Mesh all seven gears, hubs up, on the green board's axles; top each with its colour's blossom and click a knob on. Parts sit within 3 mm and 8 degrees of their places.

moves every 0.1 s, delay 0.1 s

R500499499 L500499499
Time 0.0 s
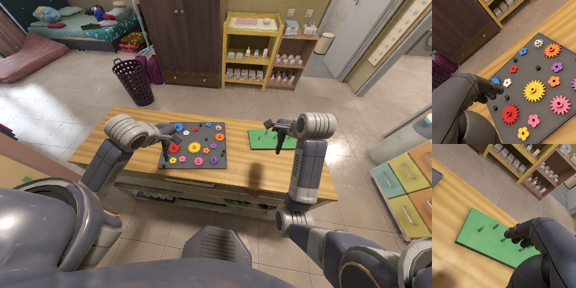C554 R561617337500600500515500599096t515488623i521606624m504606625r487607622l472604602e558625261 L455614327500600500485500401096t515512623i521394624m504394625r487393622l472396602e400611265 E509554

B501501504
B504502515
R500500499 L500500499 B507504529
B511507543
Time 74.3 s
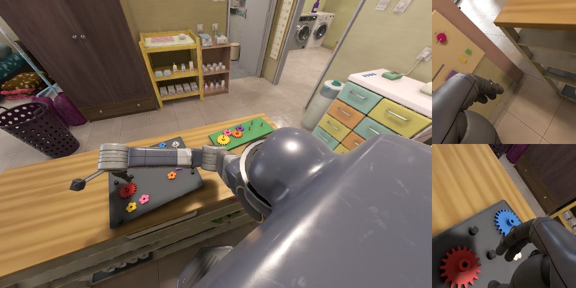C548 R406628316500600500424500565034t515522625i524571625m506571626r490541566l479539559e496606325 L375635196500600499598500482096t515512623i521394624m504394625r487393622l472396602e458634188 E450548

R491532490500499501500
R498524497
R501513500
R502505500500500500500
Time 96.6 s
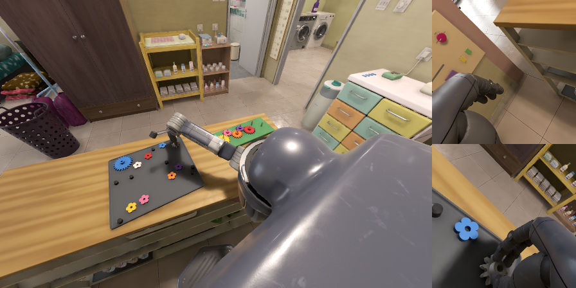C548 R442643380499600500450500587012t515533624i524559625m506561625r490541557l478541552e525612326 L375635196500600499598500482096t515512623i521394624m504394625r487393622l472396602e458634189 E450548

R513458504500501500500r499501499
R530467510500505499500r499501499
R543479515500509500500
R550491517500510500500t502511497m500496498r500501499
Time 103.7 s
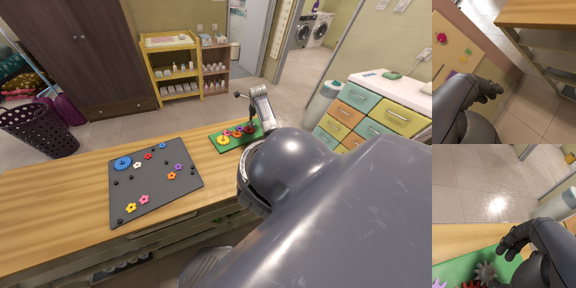C548 R550629419500600501537499593033t515523624i524571625m506571625r490541563l478540557e557604322 L374635196500600499598500482096t515512623i521394624m504394625r487393622l472396602e457634189 E450548

R451493479500490500500r500499502e495509496
R449498478499490500500
R449499477499490500500
R449499477500490500500
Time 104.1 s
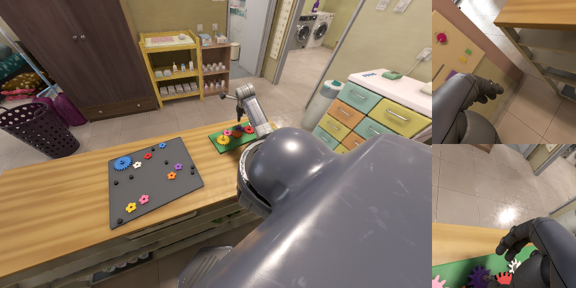C548 R529626411500600500522500598034t515522624i524571625m506571625r490541565l478539559e555607321 L374635196500600499598500482096t515512623i521394624m504394625r487393622l472396602e457634188 E450548

R449499477500490501500e489507500
R449499478500490501500e489504502
R450499478500490500500e487503504
R450499478499490500500r500500501e485502505
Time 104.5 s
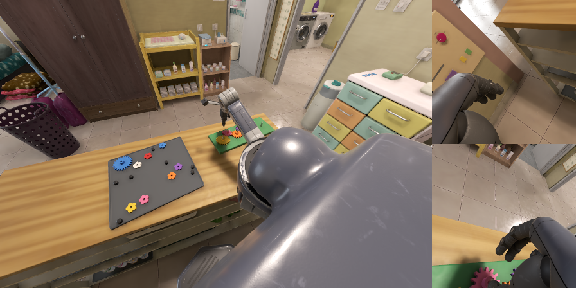C548 R506626401500600501507499600034t515522624i524571625m506571625r490541565l478539559e550610320 L374635196500600499598500482096t515512623i521394624m504394625r487393622l472396602e457634188 E450548

R449500478499490500500e484501506
R449500478500490500500e483500507
R450499478500490501500e482500508
R450499478500490501500e480499509
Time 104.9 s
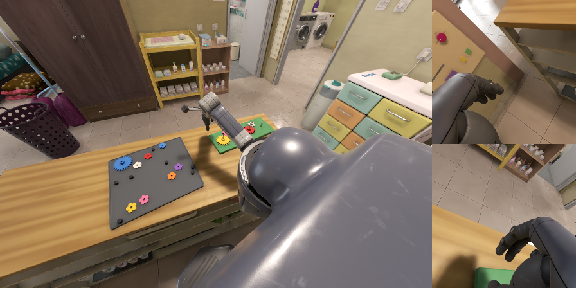C548 R484626392501600500492500600034t515522624i524571625m506571625r490541566l478539559e543611323 L374635196500600499598500482096t515512623i521394624m504394625r487393622l472396602e458634189 E450548

R449499478500490500500e478497510
R449499478500490500500e477495510
R450499478500490500500e475494510
R450499478500490501500e474493510
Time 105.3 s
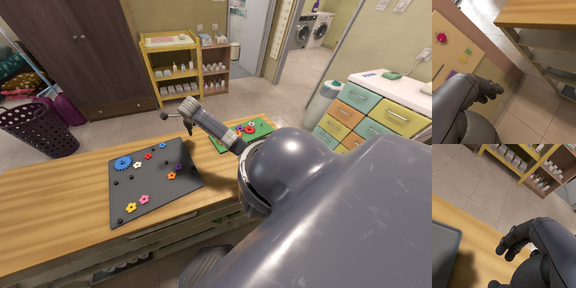C548 R462626383500600500477500597034t515522624i524571625m506571625r490541566l478539559e534610327 L375635196500600499598500482096t515512623i521394624m504394625r487393622l472396602e458634189 E450548

R450499478500490501500
R450499478500490500500
R450499478500490500500
R450499478500490501500
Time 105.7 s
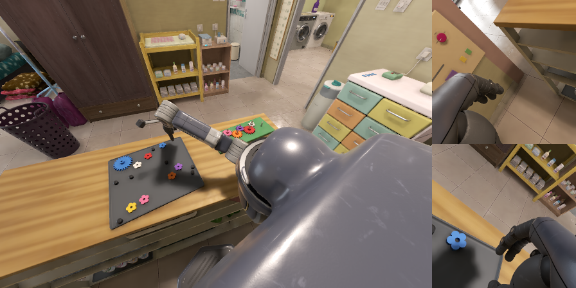C548 R439626373501600500462500593034t515522624i524571625m506571625r490541566l478539559e521606331 L375635196500600499598500482096t515512623i521394624m504394625r487393622l472396602e458634189 E450548

R450499478500490501500e468488504
R450499478500490501500e466485503
R450499478500490500500e465486500
R450499478500490500500e463486497
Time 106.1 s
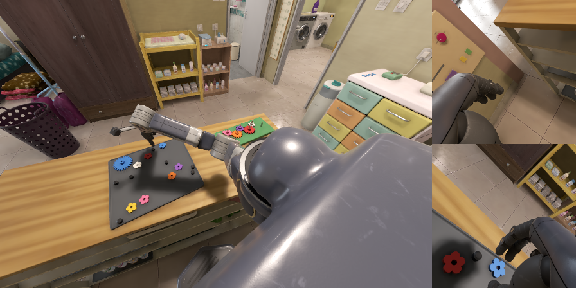C548 R417626364500600500449500586034t515522624i524571625m506571625r490541566l478539559e507601333 L375635196500600499598500482096t515512623i521394624m504394625r487393622l472396602e458634189 E450548

R450499478501490501500e463485494
R450499478501490501500e463484491
R451502478500490501500e462484488
R454507480500491501500e464486485
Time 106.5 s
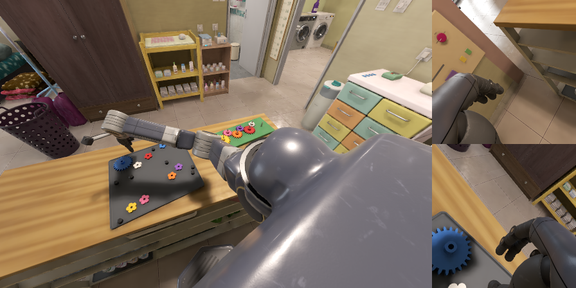C548 R394626354501600500436500577034t515522624i524571625m506571625r490541566l478539559e490594330 L375635195500600499598500482096t515512623i521394624m504394625r487393622l472396602e458634189 E450548

R465521485500493501500
R478532491500496501500
R492530496
R500521499
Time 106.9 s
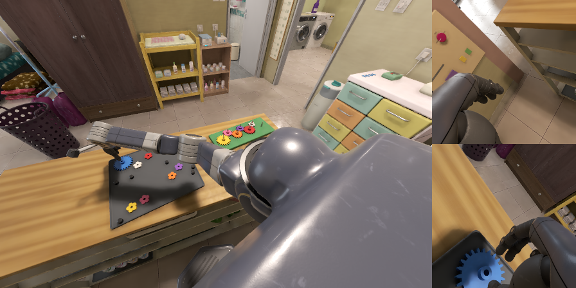C548 R381636348500600500430501571034t515522624i524571625m506571625r490541566l478539559e479591324 L375635196500600500598500482096t515512623i521394624m504394625r487393622l472396602e458634189 E450548

R502510500
R502503500
hold
hold
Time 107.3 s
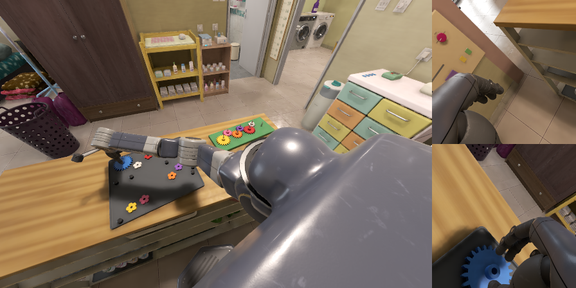C548 R381640348500600500430500571034t515522624i524571625m506571625r490541566l478539559e478594322 L375635195500600500598500482096t515512623i521394624m504394625r487393622l472396602e458634189 E450548

hold
hold
hold
R502499500
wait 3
R501504500t500504500i500495500m500496500
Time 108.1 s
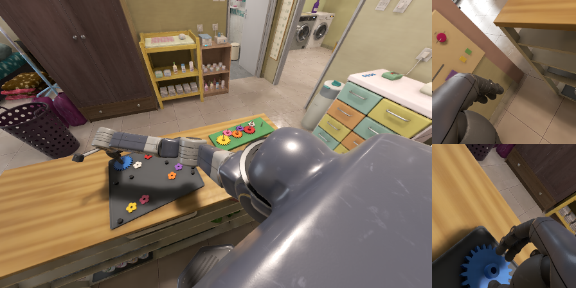C548 R381640349500600500430500571034t515522624i524571625m506571625r490541566l478539559e479594322 L375635195500600500598500482096t515512623i521394624m504394625r487393622l472396602e458634189 E450548

R501509501
R501512501i500495500m500496500
R501510500t500503500i500495500m500496500
R501506500t500503500i500495500m500496500
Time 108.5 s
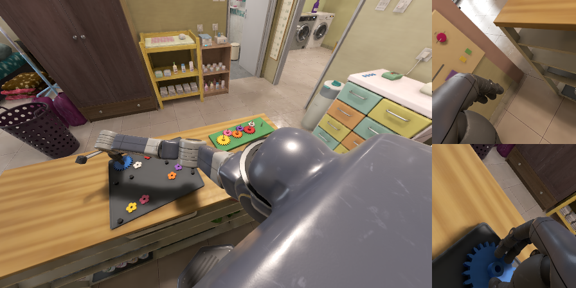C548 R381645349500600500430500571025t515526624i524566625m506567625r490541566l478539559e479595322 L375635195500600500598500482096t515512623i521394624m504394625r487393622l472396602e458634189 E450548

Rt500503500i500495500m500496500
Rt500503500i500494500m500496500
Rt500504500i500494500m500496500
Ri500494499m500496500
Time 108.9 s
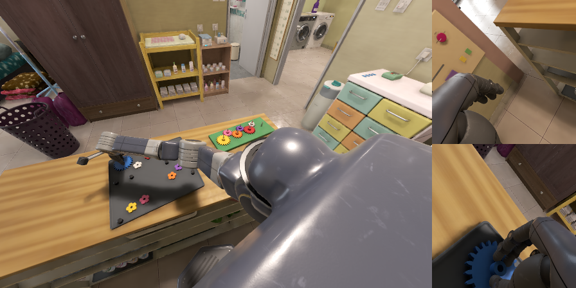C548 R381646349500600500430500571016t515529624i524560626m506562625r490541566l478539559e479595321 L375635195500600500598500482096t515512623i521394624m504394625r487393622l472396602e458634189 E450548

Rt500499500i499500499m500496500
Rt500503499i499497499m500499500r500500499
Rt501508498i499496499m500499499r500500498l501500499
Rt501511497i499494499m500498498r500500497l501500497
Rt501509498i499496499r500500497
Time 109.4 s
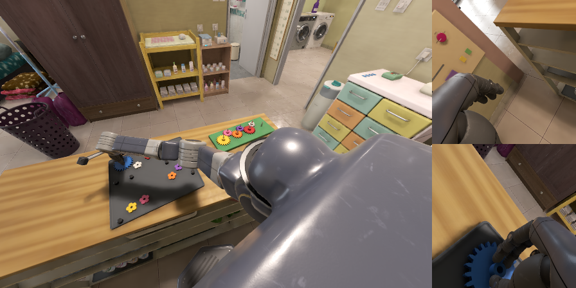C548 R381646349500600500430500571014t515530624i524558626m506560625r490541565l479539559e479595321 L375635196500600500598500482096t515512623i521394624m504394625r487393622l472396602e458634189 E450548

Ri499495499m500497499r500500497
Ri499495498r500500497l500500498
R501498499t500509498r500500497l501500498
R501492499r500500497l501501498
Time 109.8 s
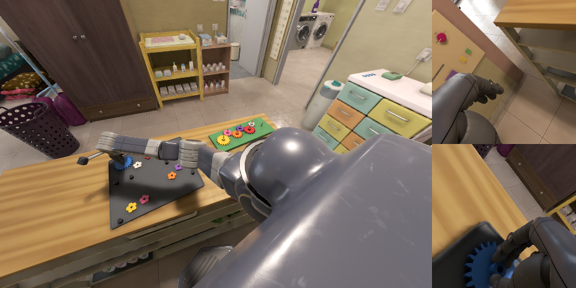C548 R381646349500600500430500571013t515531624i524558626m506560625r490540561l479540556e479595321 L375635196500600500598500482096t515512623i521394624m504394625r487393622l472396602e458634189 E450548

R501483500t501509498r500500497l500501498
R502469501m500496498l500500498
R506459501r500501497l500500498e502486511
R520461506500502500500t502510497i499494498l500501498e513491517
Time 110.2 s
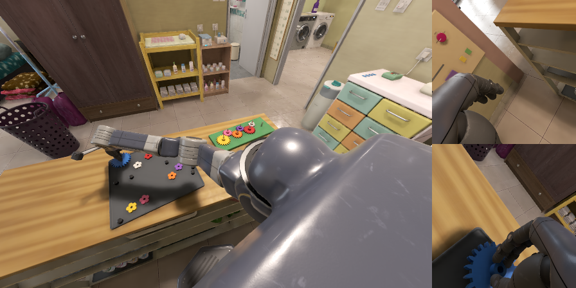C548 R381636349500600500430500571013t515531624i524557625m506560625r490540558l479540553e479593323 L375635195500600500598500482096t515512623i521394624m504394625r487393622l472396602e458634189 E450548

R536471513500504500500t502511497m500495498
R547485516500506500500r499501499
R552495518500507500500r499502499
R553500519499507499500
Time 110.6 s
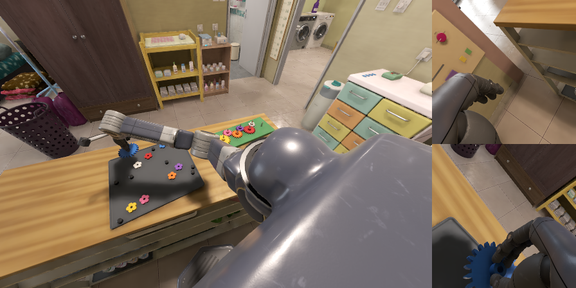C548 R397626355499600501435499576013t515531624i524557625m506560625r490542556l478541551e489594330 L375635195500600500598500482096t515512623i521394624m504394625r487393622l472396602e458634189 E450548

R552501519499506499500e539515507
R552500519500506500500e539514504
R553500518500507500500e538514500
R553500518500507499500e536512498
